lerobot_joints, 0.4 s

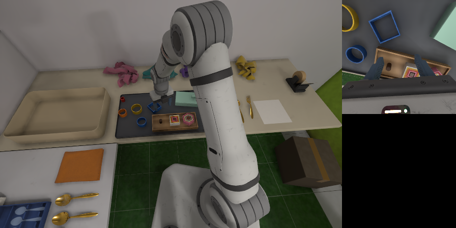R joints -35 38 108 0 34 0, 479 296 892, 0 0 -100, 58 -81 0, 69. Torso joints 540. Camera -6 163 1559, 55 10 -83, 18 -98 0
{"j1.pos": -35.3, "j2.pos": 38.0, "j3.pos": 108.3, "j4.pos": -0.2, "j5.pos": 33.7, "j6.pos": -0.3, "grip.pos": 63, "t1.pos": 539.8}

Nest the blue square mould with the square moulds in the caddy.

{"j1.pos": -37.7, "j2.pos": 44.9, "j3.pos": 96.5, "j4.pos": 0.4, "j5.pos": 38.6, "j6.pos": -13.2, "grip.pos": 63, "t1.pos": 539.8}
